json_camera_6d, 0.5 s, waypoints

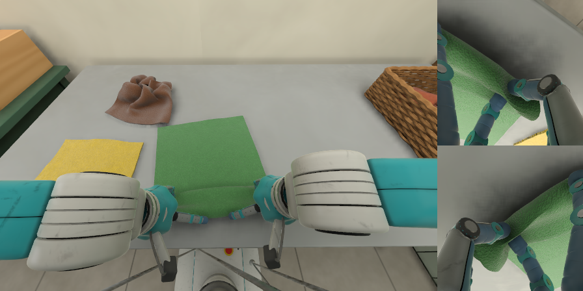R 99 126 355, -7 37 93, -42 -85 31, 2, tips 0 -9 120, 75 0 122, 0 6 118, -75 0 122. L -111 142 344, 2 36 93, -25 90 -35, 4, tips 0 6 119, 84 0 119, 0 -12 120, -80 0 120. Base. Head 0 54. Camera 395, 0 -58 -81
{"right": {"position": [0.099, 0.126, 0.355], "rotation": [-0.907, 0.363, -0.213, -0.415, -0.854, 0.313], "gripper": 0.002, "thumb": [0.000, -0.009, 0.120], "index": [0.075, 0.000, 0.122], "middle": [0.000, 0.006, 0.118], "ring": [-0.075, 0.000, 0.122]}, "left": {"position": [-0.111, 0.142, 0.344], "rotation": [0.969, 0.223, -0.105, -0.246, 0.905, -0.347], "gripper": 0.004, "thumb": [0.000, 0.006, 0.119], "index": [0.084, 0.000, 0.119], "middle": [0.000, -0.012, 0.120], "ring": [-0.080, 0.000, 0.120]}, "base": [0.000, 0.000, 0.000], "head": [-0.001, 0.950]}

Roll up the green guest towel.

{"right": {"position": [0.105, 0.160, 0.325], "rotation": [-0.922, 0.334, -0.195, -0.384, -0.854, 0.351], "gripper": 0.000, "thumb": [0.000, 0.007, 0.108], "index": [0.075, 0.000, 0.122], "middle": [0.000, -0.016, 0.100], "ring": [-0.075, 0.000, 0.122]}, "left": {"position": [-0.105, 0.170, 0.319], "rotation": [0.958, 0.259, -0.123, -0.286, 0.882, -0.375], "gripper": 0.000, "thumb": [0.000, -0.010, 0.108], "index": [0.084, 0.000, 0.118], "middle": [0.000, 0.016, 0.099], "ring": [-0.084, 0.000, 0.118]}, "base": [0.000, 0.000, 0.000], "head": [-0.001, 0.949]}
